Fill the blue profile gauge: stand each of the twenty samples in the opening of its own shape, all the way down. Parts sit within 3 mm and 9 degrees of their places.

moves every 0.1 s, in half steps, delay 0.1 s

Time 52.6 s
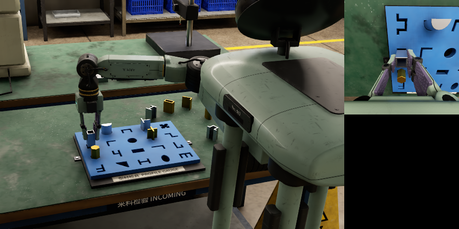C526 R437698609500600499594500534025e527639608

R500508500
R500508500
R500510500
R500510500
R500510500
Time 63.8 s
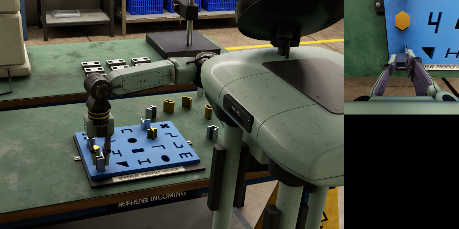C526 R450700573500600500594500534023e533636609

R501510502
R500510500
hold
R500502500
R500502500
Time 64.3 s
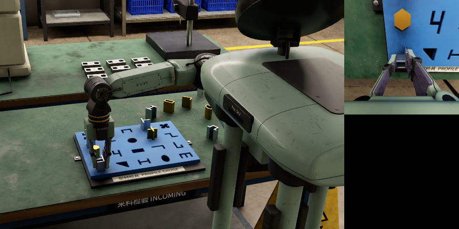C526 R450702573500600500594500534023e533637609

hold
hold
R500502500499500498510
R500502500500500500509
R500500500500500500500
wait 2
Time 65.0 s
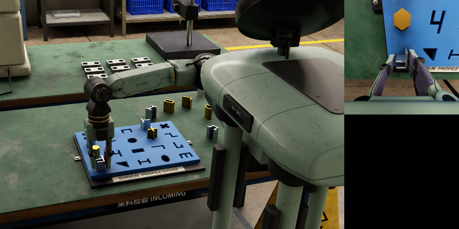C526 R450703573500600499594500534032e533637609

hold
R500488500
R501474502
R506458504
R517452507500500500506
R542464521500498500500
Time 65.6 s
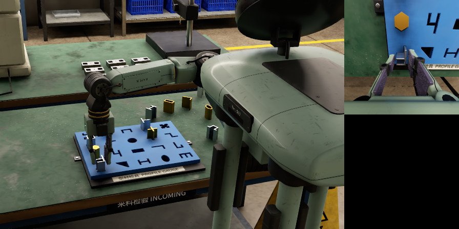C526 R451698573500600499594500534032e534635609

R569486535500494500500
R593498547500494500500
R609500552500492500500e618512516
R618500552499492498500e631516510
R621500553499492498500e634518499
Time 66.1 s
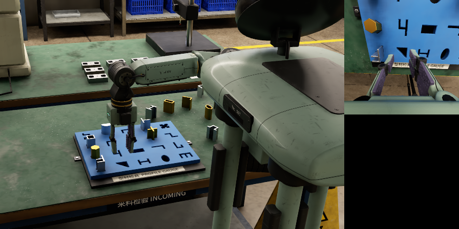C526 R470693583500600500592500538038e555633612

R623500552499492498500e635518488
R621500549499492498500e631520476
R625500549501494497500e635522465
R626500546501494497500e630530456
R625500544499492498500e627528445
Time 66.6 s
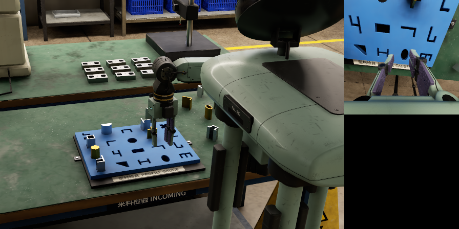C526 R501693596500600500590500544038e591639608

R625500542499492498500e618530436
R625500540499492498500e609528427
R625500540502492499500e604502409
R629502538501492497500e596496402
R627500534501492497500e583502402
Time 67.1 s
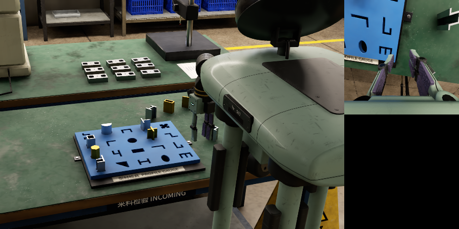C526 R534693607499600500586501551038e622645589

R629500533499492498500e573492396
R627500530499492498500e559494400
R631500528499494498500e551510407
R630500526500494500500e542496405
R630500526502492499500e530490413
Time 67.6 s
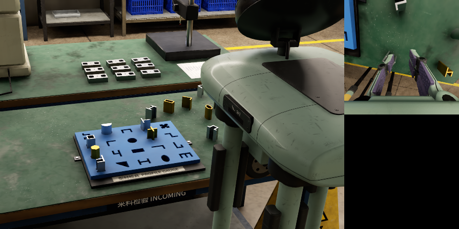C526 R568693615500600500583500556038e641646563

R627498525501492497500
R624500523499492498500
R616502517500494500500e512502449
R590502513502494499500e505478457
R563504509e500476473
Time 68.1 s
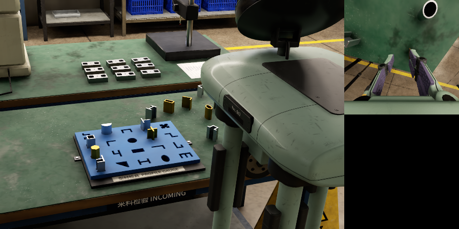C526 R601693621499600499579501562038e647647545

R532510506e501494488
R511516504
R501510502
hold
hold
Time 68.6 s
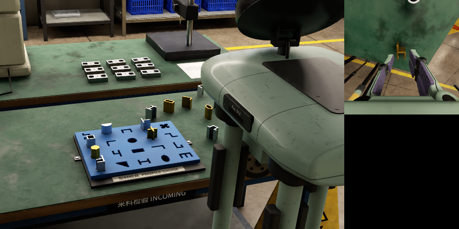C526 R610695622500600500578500563038e647645541

hold
hold
R499506498
R499514498
R499526498
R499534498500498500500
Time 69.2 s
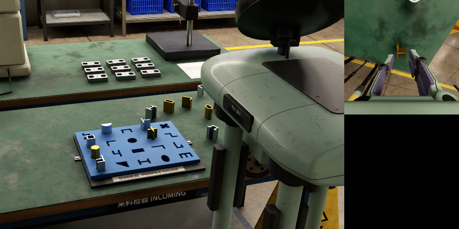C526 R609697622500600500578500563038e647645541

R499534498
R500530500500500500492
R500522500
R500512500
hold
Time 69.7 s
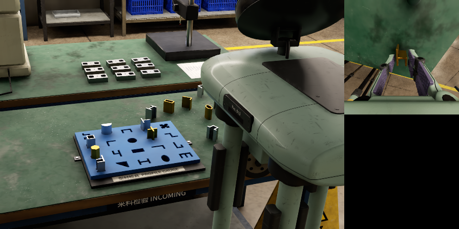C526 R609705622500600500577500563030e648649540

hold
R500500500500500500483
hold
R500502500
hold
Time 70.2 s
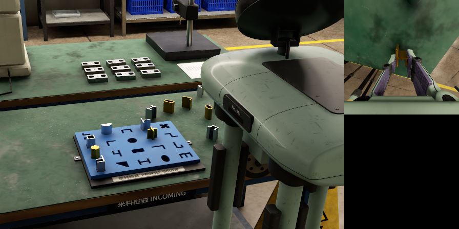C526 R609705622500600500577500563023e648649540

hold
hold
hold
hold
R497490499500498500500
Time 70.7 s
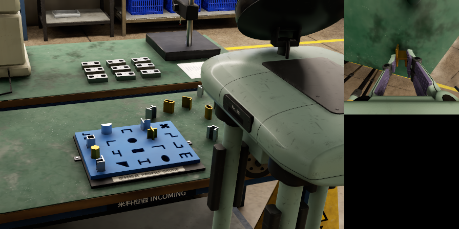C526 R609705622500600500577500563023e648649540

R490476498500494500500
R466448495500482500500
R439424490500468500500
R407414489500450500500
R385422484500438500500
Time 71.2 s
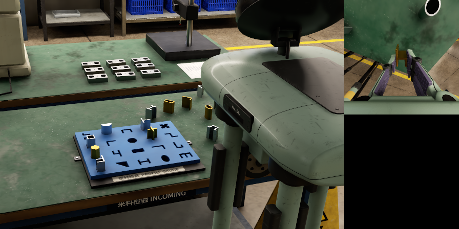C526 R600693620500600501566499575023e647644543

R372448482498430501500
R368474479498428501500
R368492482498430501500
R365500481498428501500
R365502481498428501500
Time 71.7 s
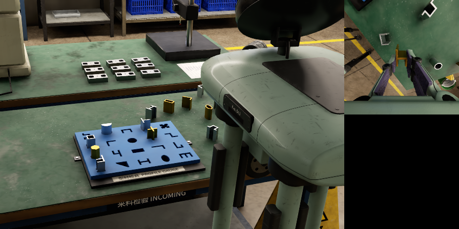C526 R567683616501600500509500600023e640638561

R369500481501430502500
R367500480501428502500
R368500482499428503500
R368502482499430503500
R369500481499430503500
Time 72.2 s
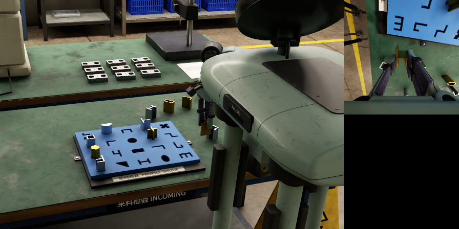C526 R533683611501600500447501585023e622637588

R369500481501430502500
R368500482501430502500
R370500483501432502500
R369500481498430501500
R370502483500430500500
